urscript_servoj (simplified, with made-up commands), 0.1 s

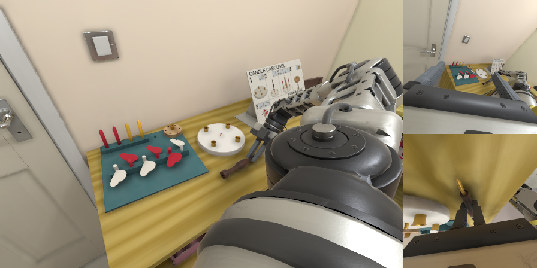R joints 73 103 -120 65 -27 74 46, 184 -584 21, 24 57 -79, -92 38 -1, 14. L joints 61 33 13 127 -81 94 24, 345 166 499, 45 -88 -17, -86 -48 20, 110. Torso joints 420. Base. Head -58 37. Camera 87 -74 488, 43 -68 -60, -84 -54 0
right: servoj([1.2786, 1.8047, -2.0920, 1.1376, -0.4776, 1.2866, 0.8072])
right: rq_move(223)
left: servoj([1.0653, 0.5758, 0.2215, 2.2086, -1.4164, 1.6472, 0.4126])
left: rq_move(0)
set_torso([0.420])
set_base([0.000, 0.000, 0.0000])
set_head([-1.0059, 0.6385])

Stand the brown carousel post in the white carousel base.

right: servoj([1.2982, 1.8319, -2.0611, 1.1589, -0.5234, 1.3047, 0.8418])
right: rq_move(236)
left: servoj([1.0678, 0.5766, 0.2217, 2.2074, -1.4152, 1.6476, 0.4137])
set_base([0.000, 0.000, 0.0001])
